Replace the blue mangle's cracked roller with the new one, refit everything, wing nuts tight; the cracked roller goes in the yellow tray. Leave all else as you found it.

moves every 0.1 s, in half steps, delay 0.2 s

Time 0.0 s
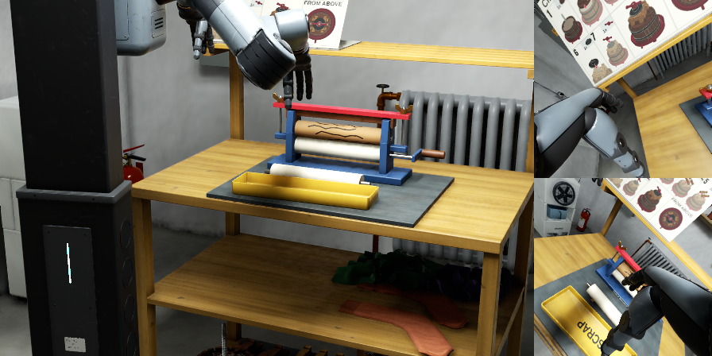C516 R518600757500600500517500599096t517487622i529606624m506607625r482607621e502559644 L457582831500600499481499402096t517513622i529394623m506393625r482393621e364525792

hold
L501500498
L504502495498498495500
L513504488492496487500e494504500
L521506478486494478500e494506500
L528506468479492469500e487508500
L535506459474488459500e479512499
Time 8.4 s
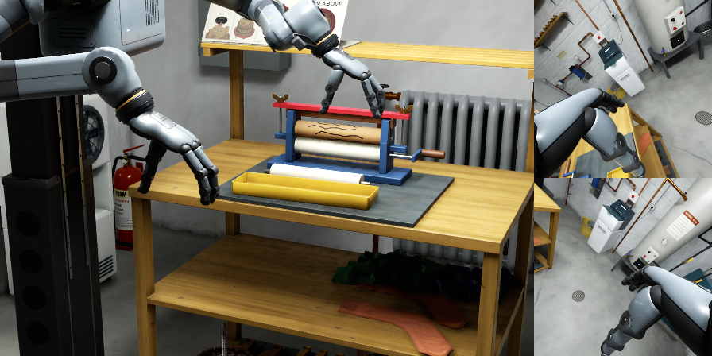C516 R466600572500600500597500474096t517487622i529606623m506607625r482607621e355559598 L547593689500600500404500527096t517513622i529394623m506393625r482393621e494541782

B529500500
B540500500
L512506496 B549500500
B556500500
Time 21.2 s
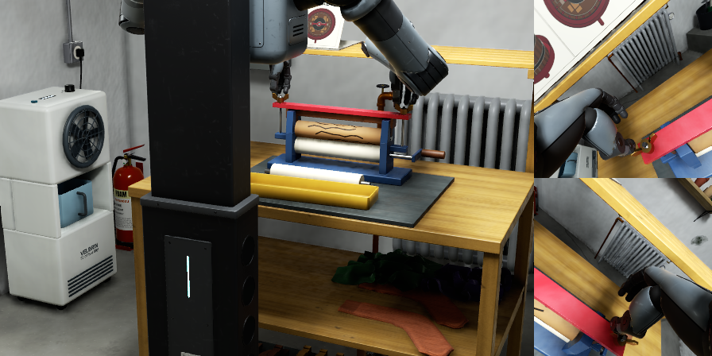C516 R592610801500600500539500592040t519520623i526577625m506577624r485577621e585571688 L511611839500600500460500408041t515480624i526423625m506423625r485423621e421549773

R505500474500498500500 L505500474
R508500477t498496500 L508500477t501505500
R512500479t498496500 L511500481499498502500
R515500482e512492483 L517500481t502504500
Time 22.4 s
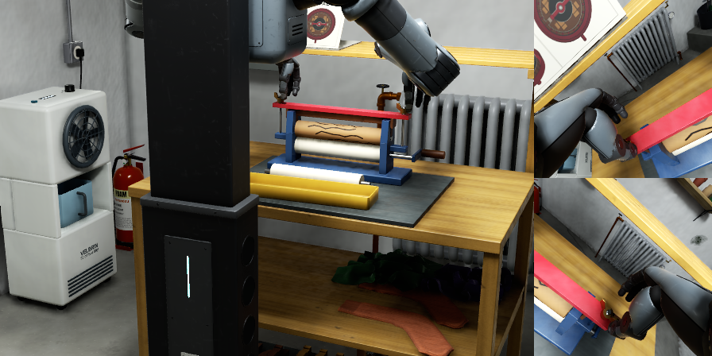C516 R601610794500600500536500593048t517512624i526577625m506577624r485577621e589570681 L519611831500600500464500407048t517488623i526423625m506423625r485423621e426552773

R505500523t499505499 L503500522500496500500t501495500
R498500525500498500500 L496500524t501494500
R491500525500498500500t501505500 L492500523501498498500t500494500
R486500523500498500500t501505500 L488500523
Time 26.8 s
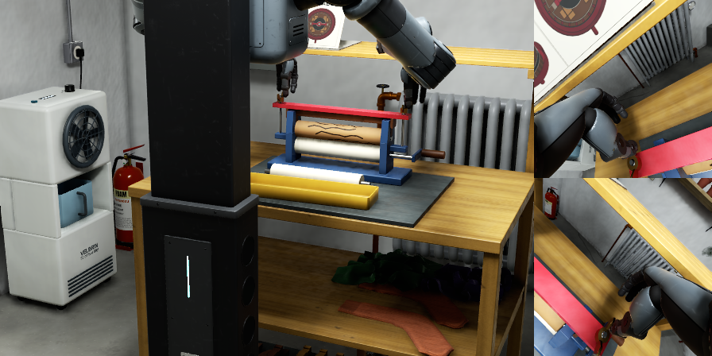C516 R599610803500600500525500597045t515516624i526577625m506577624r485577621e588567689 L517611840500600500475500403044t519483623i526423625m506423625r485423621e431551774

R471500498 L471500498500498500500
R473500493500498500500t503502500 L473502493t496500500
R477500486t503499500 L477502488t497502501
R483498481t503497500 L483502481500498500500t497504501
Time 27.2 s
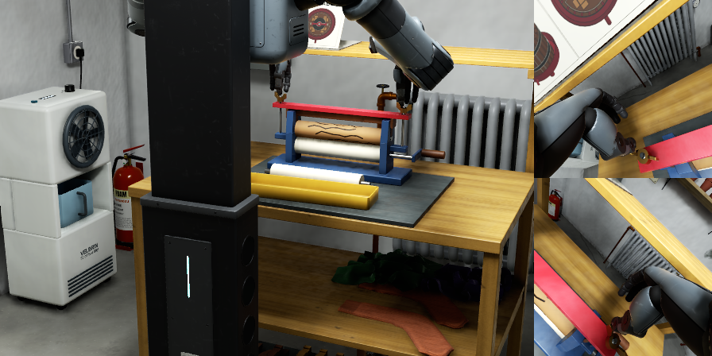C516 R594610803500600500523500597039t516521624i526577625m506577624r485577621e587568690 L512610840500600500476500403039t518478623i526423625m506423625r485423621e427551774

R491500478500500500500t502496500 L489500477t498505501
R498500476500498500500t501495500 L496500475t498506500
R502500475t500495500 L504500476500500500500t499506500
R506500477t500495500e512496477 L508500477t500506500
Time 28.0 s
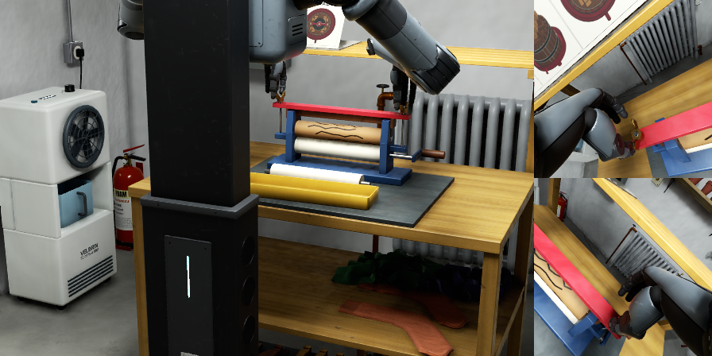C516 R593610795501600500521500598043t519517623i526577625m506577624r485577621e590569681 L511611832500600500479500402045t515484623i526423625m506423625r485423621e422553772

R525500496 L525498496500498500500t503502500
R525500500500498500500 L525498500e523496506
R523498506t497499500 L521498505500498500500t503499500e523494508
R518498510500498500500t499502500 L516500510t501498500
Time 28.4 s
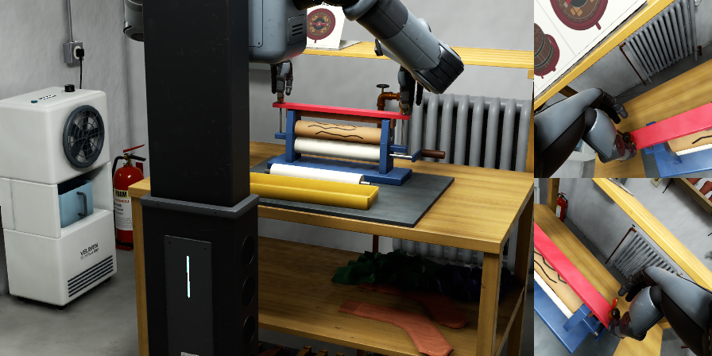C516 R597610794500600500520500598047t518514623i526577625m506577624r485577621e591568680 L515611831500600500480500402048t515487623i526423625m506423625r485423621e425553772

R509500510500498500500t500503500 L509502512500498500500t500497500
R501500509500498500500t501502500i500498499m500499500r500499500 L501498509t499498500i500501500m500501500r500501500
R491500495500498500500t501505500i499494499m500495500r500495500 L492498493500498500500t499495500i500505500m500505500r500505500
R483498477t501505500 L483500477t500495500
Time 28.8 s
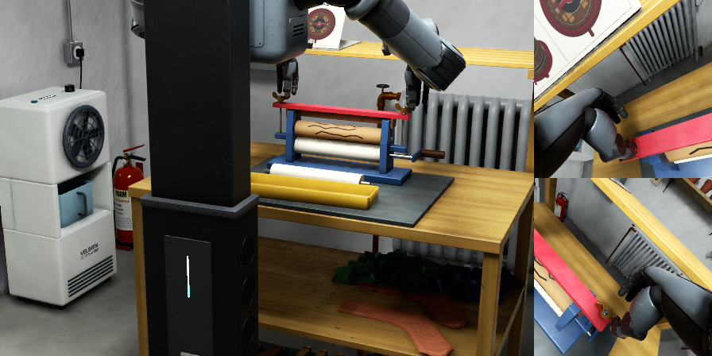C516 R600610796500600500519500598045t516515623i526576625m506577624r485577621e592567682 L519611833500600499481499402045t517485623i526423625m506423625r485423621e430553773

R478498473t500505500i500496500m500495500r500495500 L476500472t500495500i500505500m500505500r500505500
R475498481t500504500 L473498480t500496500i500503500m500503500r500503500
R478500490t500504500 L480500491t500496500
R488500498t500504500i500498500m500499500 L489502500t500495499i500504499m500502499
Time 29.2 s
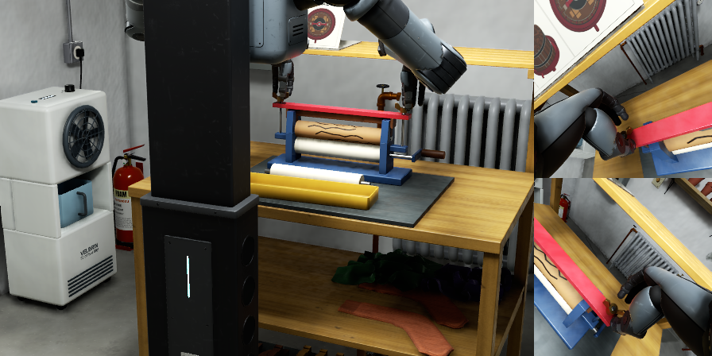C516 R597609792500600500518500598034t517520623i526571624m506571624r485571621e592568678 L515610829500600500482500402035t517480623i526429625m506428625r485428621e426553772

Rt500499500i500501500 L497502501500500500500t500501500i500501500m500501500
Rt500503500i500499500m500499500 Lt500501500i500499500m500499500
Rt501512498i500494499m500496499 Lt500500501i500499500m500500501
R501500498t500501500i500501500m500500501 Lt500499500
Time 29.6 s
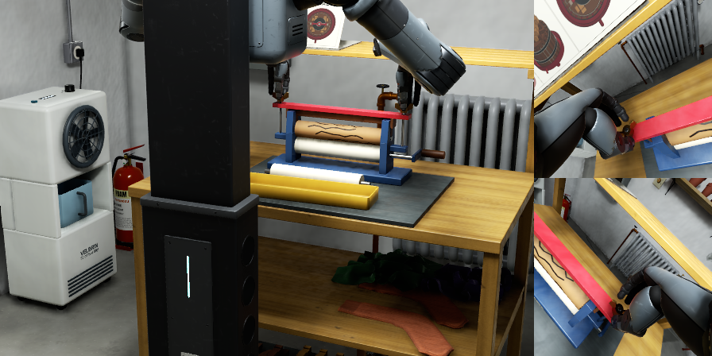C516 R594610791500600500518500598031t517523623i526570624m506570624r485571621e591569677 L513611828500600500482500402031t517477623i526431625m506430624r485429621e423553772

Ri500502501m500501501 L500500500t500499500
Ri500503501
R500500500
R500500500
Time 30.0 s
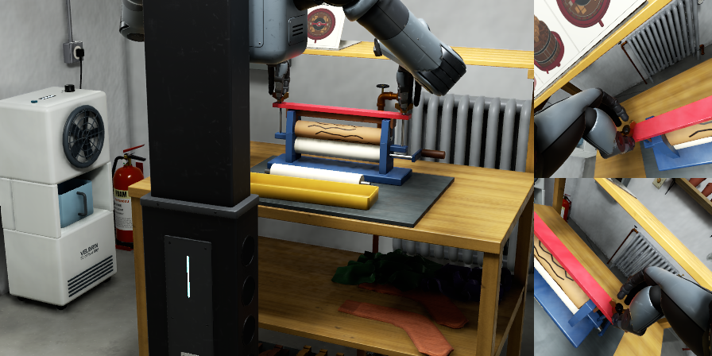C516 R594610791500600500518500598029t517525623i526570625m506569625r485571621e591569677 L513611828500600500482500402030t517476623i526431624m506430625r485429621e423553772

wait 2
Rt500501501i500498500m500498500r500499500 Lt500499500m500502499r500501500
R500504500500498500500t500505501i499494500m500494500r500495500 L500502500t500495500i500504500m500506499r500505500
R499508502500496500500t500506500 L500508500
R500510500500496500500t500507500i499494500m500494500r500495500 L500510500500498500500t500496500i500504500m500505500r500505500
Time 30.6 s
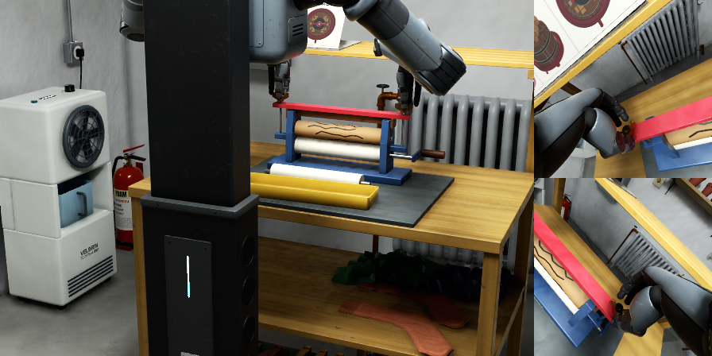C516 R594610791500600500518500598029t517524624i526570625m506569625r485570621e591569677 L513611828500600500482500402029t517476623i526431624m506431625r485430621e423553772

R500510500500496500500t500506500i499494500m500494500r500495500 L500510500t500496500i500504500m500504500r500505500
R500510500500496500500t500501500i499494500m500494500r500495500 L500510500t500496500i500504500m500504500r500505500
R500506500i499493499m500494499r500495500 Lt500496500i500504500m500504500r500505500
Ri500499499m500494499r500495500 Lt500496500i500504500m500504500r500505500
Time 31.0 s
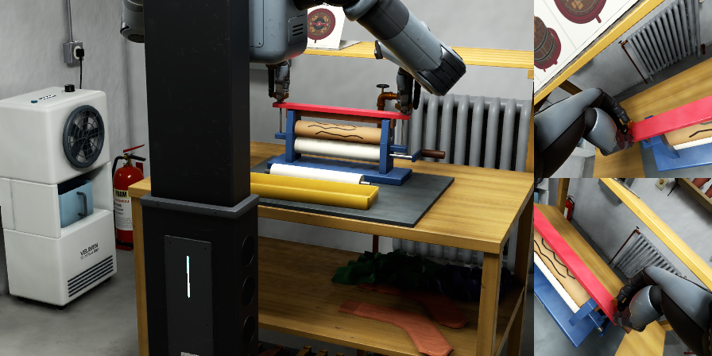C516 R594612791500600500515500599015t517530624i525562625m506562625r486564621e591569677 L513612828500600500482500402018t517471623i525435624m506437624r486436621e423554771

Rt500505499i500497499m500499499r501493500 Lt499500500i500500501m500499500r500505500
Rt501513497i500494498m500499499r501493500 Lt501493498i500503499m500501499
Rt502520494i499490497m500497498 Lt502485495i500507497m500503498
R500502500500496500500t503523493i499487496m500495498 L500500500500496500500t502481493i499510496m500506498
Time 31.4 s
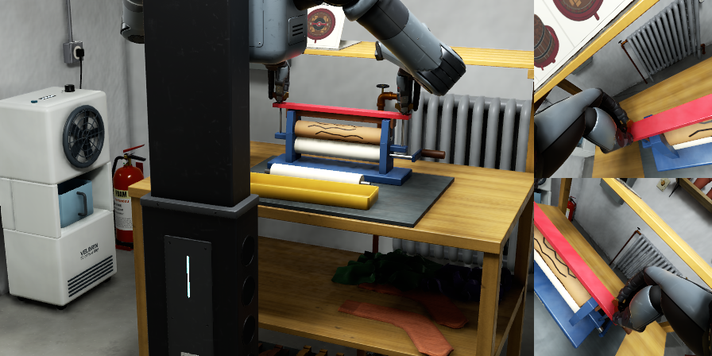C516 R594612791500600500514500599012t516530624i525560625m506557625r487556621e591569677 L513613828500600500482500402014t517469624i525438625m506440625r487443621e423554771

R501502503500482500500t503521493 L499500502500480500500t501488496i500506498m500504499
R501502503500468500500i499487495m500494497r500499500 L499500502500466500500m500505498
R502500501500462500500 L499500502500462500500m500505498e532508500
R500500500500460500500 L499498502500460500500
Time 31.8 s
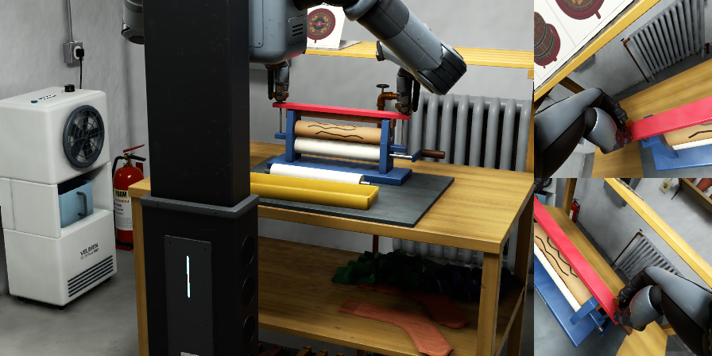C516 R594612791500600500505500600009t516533624i525560625m506557625r487553621e593567677 L513613828500600500492500400010t517466623i525439624m506440624r487444621e426556771

R499500502500460500500 L499498502502462501500
R499498502500460500500 L499498502502462501500
R500498500500462500500 L499498502500460500500
R499498502500464500500 L500498500500464500500
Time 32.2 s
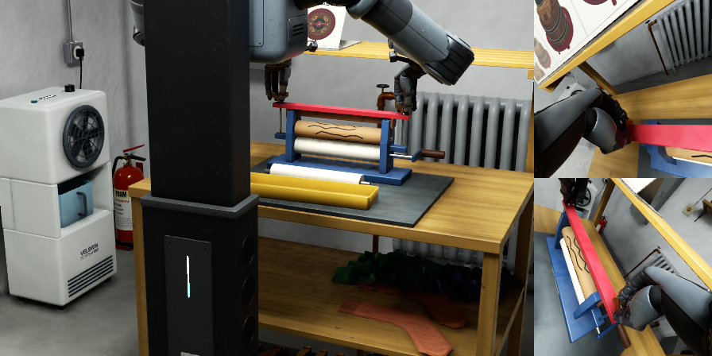C516 R594612791500600500476500597009t516533624i525560625m506557624r487552621e596562679 L513613828500600500521500402010t517466623i525439624m506440624r487444621e434558770

R499498502500478500500t503517494i499488496m500495498 L498498499499480502500
Rt503515495i499489496m500496498
R500492500t503517494i499488496m500495498 L499494502500500500500
R500490500t502514496i499489497m500496499 L499490502
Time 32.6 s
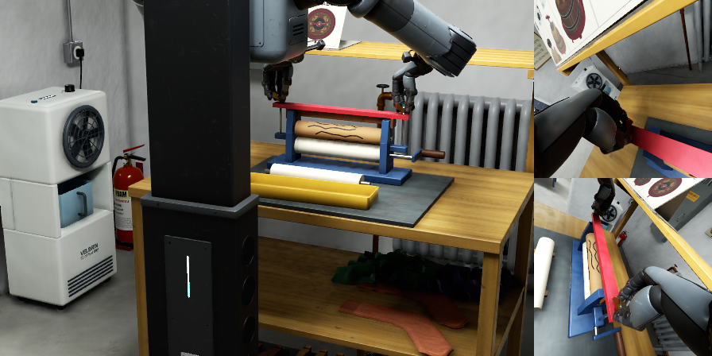C516 R594612791500600500457500590009t516533624i525560625m506557624r487552621e597560682 L513613828500600500541500409010t517467623i525439624m506440624r487444621e439559770

R500488500 L498488499t501486496i499507498
R499488502i499489496 L498488499t501484495i499508497m500505498
R499488502 L500488500t501483494i499509497m500506498
R500488500 L500488500e498490506
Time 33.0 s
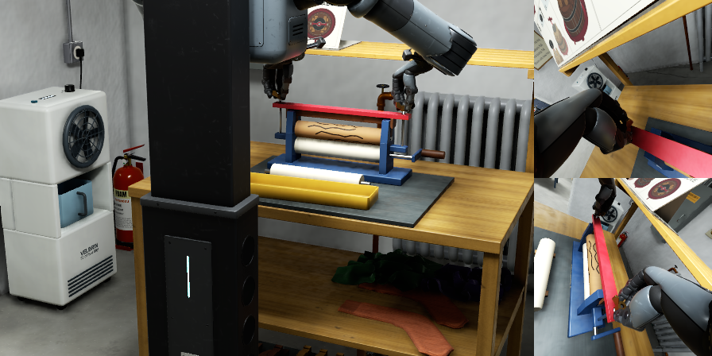C516 R594610791500600500456500590010t517533624i525560626m506557625r487552621e597559682 L513611828500600500541500409010t517467623i525439624m506440624r487444621e439559770

R500488500 L498490499t502486496i499507498r500503499
R500490500 L500492500t501489497i500506498m500505498
R501496498 L503496499
L503498499r500501499
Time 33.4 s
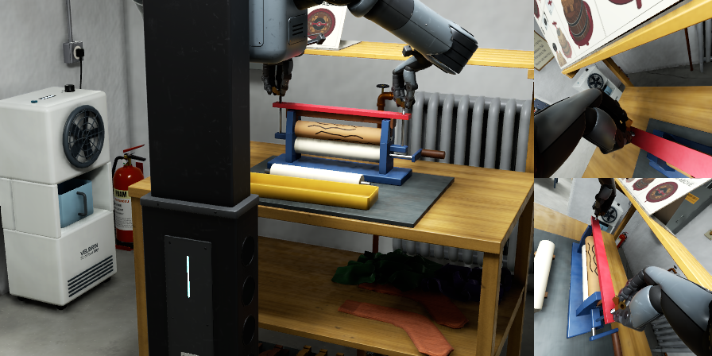C516 R594608791500600500456500590010t517532624i525560625m506557625r487552621e598558682 L513609829500600500541500409010t517466623i525439624m506440625r487444621e438557771

hold
hold
hold
R498498499 L498498499
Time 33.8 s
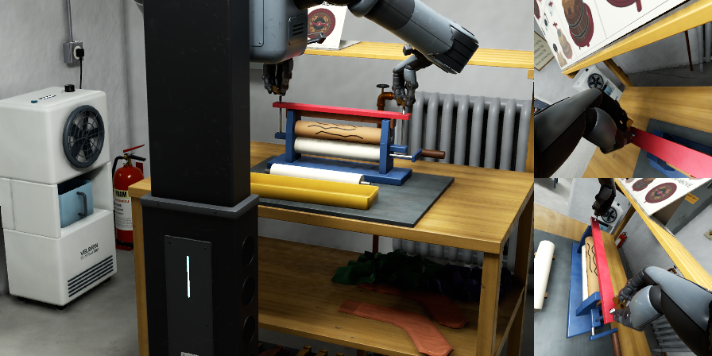C516 R595607791500600500456500590010t517532624i525560625m506557625r487552621e598558682 L513608829500600500541500409010t517467623i525440624m506440625r487445621e438557771

R498494495500504500500 L498494495500504500500
R497488490500508500500 L494490492500508500500
R494486481500512500500 L488488485500512500500
R493488472500518500500 L481490476500516500500
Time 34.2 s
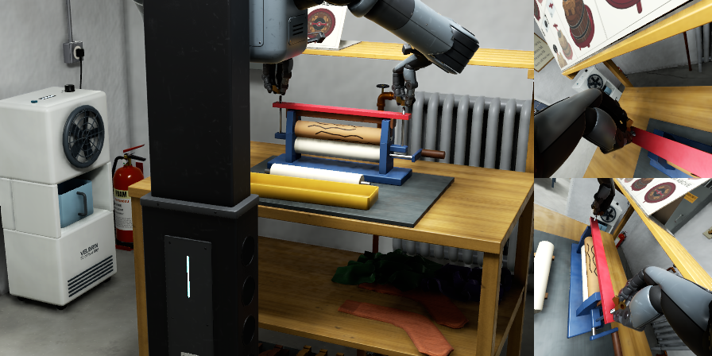C516 R594607791500600500458500591010t517532624i525560625m506557625r487552621e598558681 L513607828500600500539500408010t517467623i525440624m506440625r487445621e438557771

R489500454502524501500 L472502465500522500500
R481514440502530501500t501516495i499488496m500496498 L464516458500528500500
R479530438502532501500t502518494m500495498 L463534455500532500500t501487496m500505498
R482542443502532501500t502520493i499486495m500495497 L466548458500532500500e434502481
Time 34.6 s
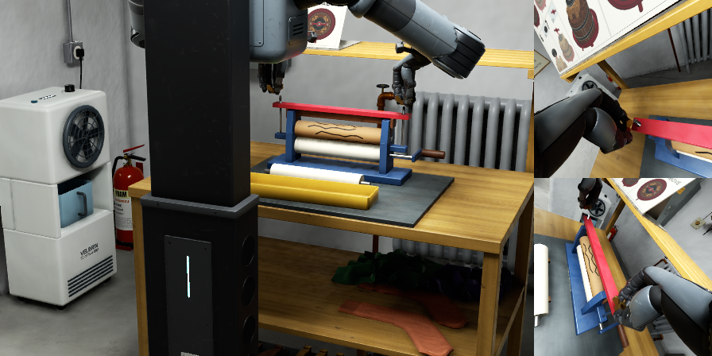C516 R592606783500600501473499596010t517532624i525560625m506557625r487552621e599559673 L508607822500600500525500403010t517467623i525440624m506440625r487445621e429558770

R485558452502534501500 L472562465500532500500t501488496e445500483
R487566464502534501500 L478570473500532500500
R491574471500534500500 L480574478499534502500
R494576481500534500500t503516495i499487495m500495498 L483574481500534500500t501487496i499507498m500506497
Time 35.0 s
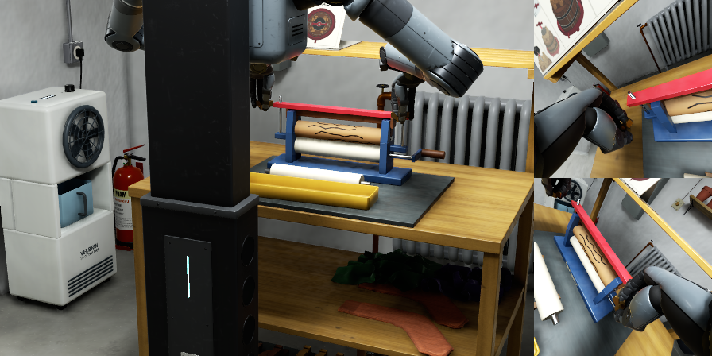C516 R589616771500600503498497600009t516533623i525560625m506557624r487552621e595566658 L501618814500600501501501400010t517466623i525439624m506440624r487445621e415558766

R495578485500534500500t502514496i499488496 L486576485500534500500t502485495i499508497
R496578488503534499500t503516495i499487495 L488578485500534500500t502483494i499509497m500507497e486506487
R498578489503534499500t503519494i499486495 L489576488500532500500e491506490
R497578490502532501500t503520493 L489576488500532500500e495510490
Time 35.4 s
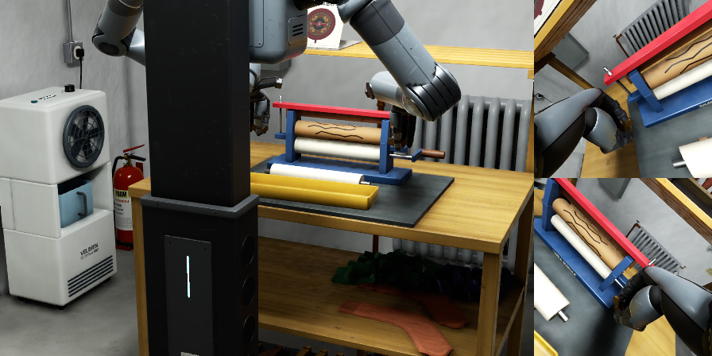C516 R587635767500600503527497596010t516532624i525560625m506557624r487552621e580579652 L498637809499600501472501404010t517466623i525440624m506440624r487445620e408561761

R497574490500530500500 L491570488500530500500e498512489
R496564492501528498500 L493562491501528498500e501512490
R498554493501524498500 L492552493501522498500
R498542495502518501500 L494542494500518500500
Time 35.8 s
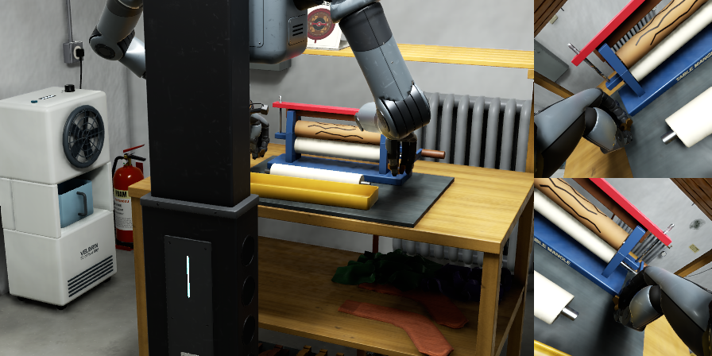C516 R587649765501600504546496589009t516533623i525560625m506557625r487552621e570585653 L496651807499600501453501412009t517466623i525440624m506440624r487445620e407562759

R499530497502512501500t502513496i499489496m500496498 L499530496500512500500t501486496i499508498
R501520498501508498500t501510497i499491497m500497499 L501520498500506500500t500492498i500505499m500504499r500500501
R502512501t500503499i500497499m500499499 L500512500t500497499i500502499m500501499r500500501
R500506500500502500500t500501500i500501500m500501500r500501500 Lt500500499i500499500m500499500r500500499
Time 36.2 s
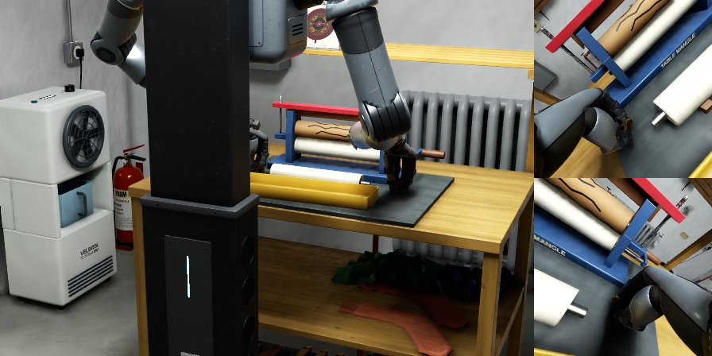C516 R587658764502600505557495582010t516532624i525560625m506557625r487552621e561589656 L495660806500600501443501418010t517467623i525440625m506440624r487444621e409565758

R500502500t500499500i500501500m500501500r500502500 L500502500t500501500i500499500m500499500r500499499
Rt500499500i500502500m500502500r500503500 L500502500t500501500i500498500m500498500r500498499
Rt500498500i500502500m500502500r500503500 Lt500502500i500497500m500498500r500497500
Rt500495500i501506500m500507500r499507500 Lt500506500i501494500m500493500r499492500
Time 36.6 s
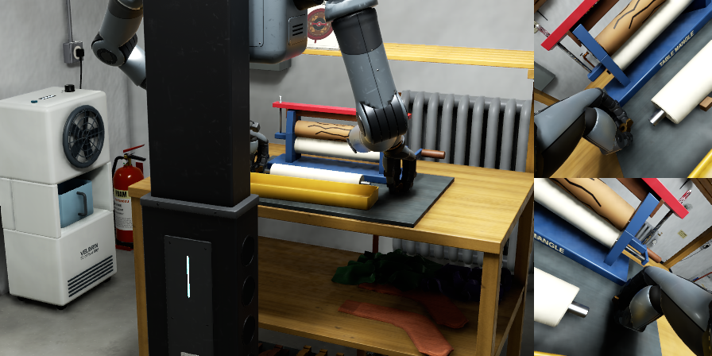C516 R587659765502600505558495581013t516531624i525562626m506559625r487553621e560590656 L495660806500600501443501418013t517468623i525438625m506439624r487444620e409566758

Rt501489500i501509499m500511500r499516500 Lt500510501i501491500m500490500r499487501
Rt501489499i501507499 Lt500511501i501490500m500493500
Rt501491499m500505500 Lt500510501m500497500
R501500498t500498500i500501500 Lt500509500i500500501r500498500
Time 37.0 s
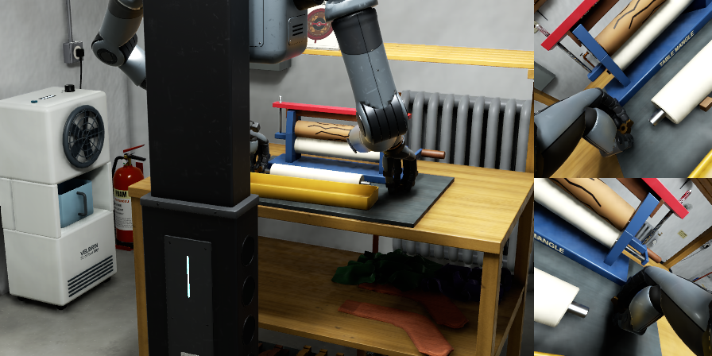C516 R587659765502600505558495581028t517524624i526569625m506568625r486565621e560590656 L495660806500600501443501418026t517473623i526431624m506430624r486433621e409566758

Rt500503500 Li500503500
Ri500499500
Rt500503500 Lt500495500m500501500
Lt501486498i500505499m500503499
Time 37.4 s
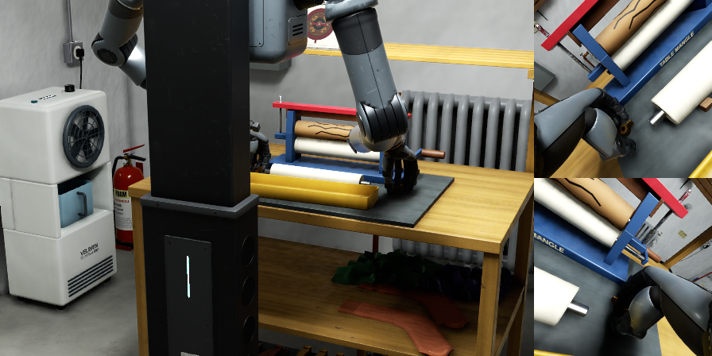C516 R587659764502600505558495581033t517521623i526571625m506571625r485571621e560589656 L495660806500600501443501418036t517481623i526429625m506429624r485429621e409566758

R500494500t500499501i500502500m500502500r500502500 L500494500t501488498i500503499m500502499r500499500
R499486502t500499500 L502478501t500497500i500498500m500498500r500497500
R502474501 L506454502t499510502i501492501m500493501r500495500
R500460500 L512434502500498500500t499513502i501492501m500492501r500495500
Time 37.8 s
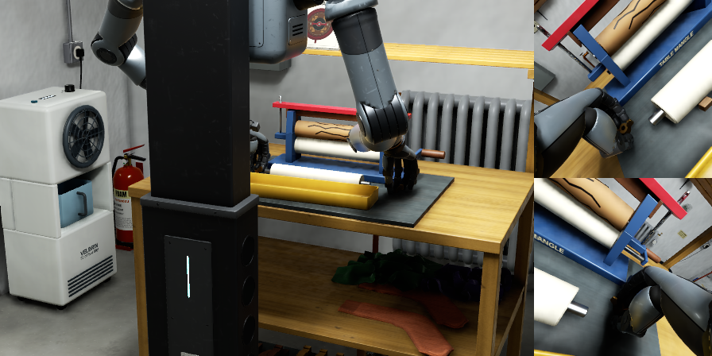C516 R587658764502600505558495581034t517522624i526571625m506572625r485572621e560589656 L495659806499600501443501418022t518470622i525432624m506431624r485429621e409565758

R501454498 L519418500500496500500e487460525
R501460498 L523406500500494500500m500498500r500498500e492454529
R501472498 L527400501498494499500i500499500
R500482500 L529398502498494499500
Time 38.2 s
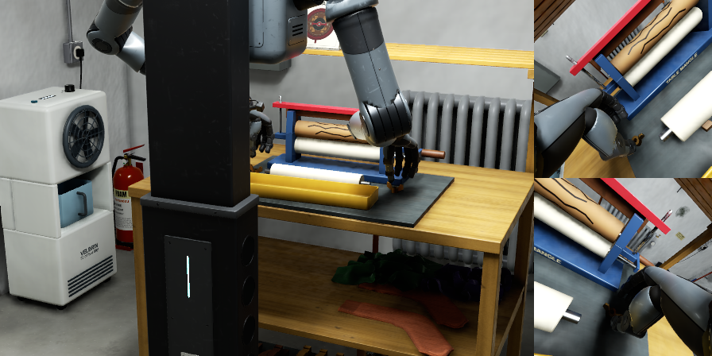C516 R587649764502600505558495582035t517521623i526573625m506573625r485573621e562589653 L499641806500600502445501416043t517483624i526424625m506423625r485423621e405557763

R500492500 L532408500499494502500
R499496502 L537422502499494502500
L552436503e535484527
L569446503500496500500e553492529
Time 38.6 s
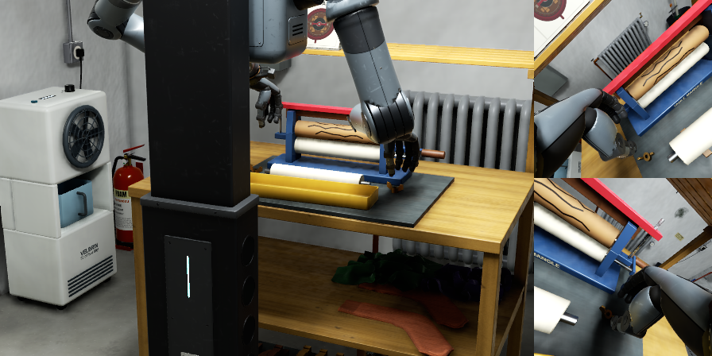C516 R587646764502600504558495582035t517521623i526573625m506573625r485573621e563588653 L506622807500600501449500414044t517484624i526423625m506423625r485423621e407550767

L582458503500494500500e569502526
L587468505500494500500e579508521
L594478505500494500500e587508518
L598486505501494498500
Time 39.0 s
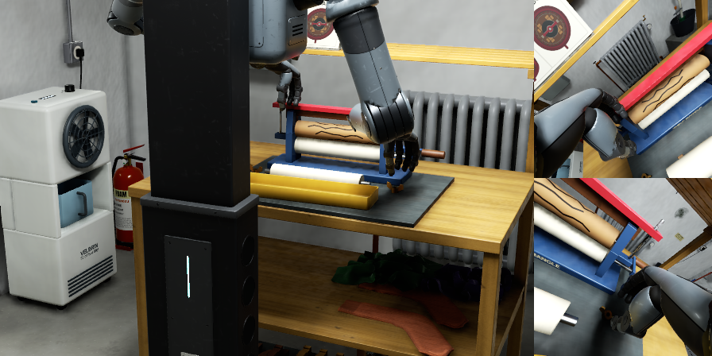C516 R587646764502600504558495582035t517521623i526573625m506573625r485573621e563588653 L520613807500600500452500412044t517484624i526423625m506423625r485423621e416549772

L598494505501494498500
L597496507500496500500
L583496504500496500500
L561498502
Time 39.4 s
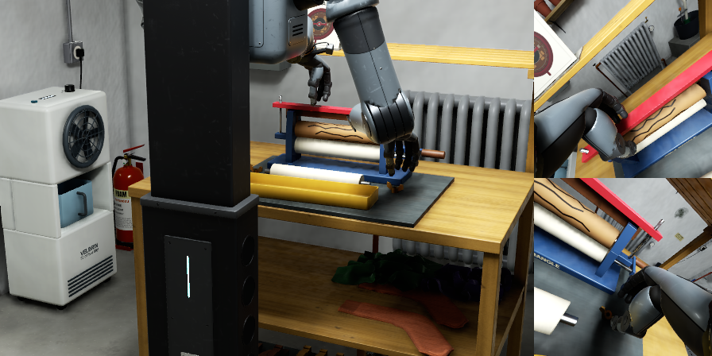C516 R587647764502600504558495582035t517521623i526573625m506573625r485573621e563589653 L541610808500600500456500410044t517484624i526423625m506423625r485423621e437551774

L537500502501498498500e542496496
L516500502e520494498
L506498500
hold
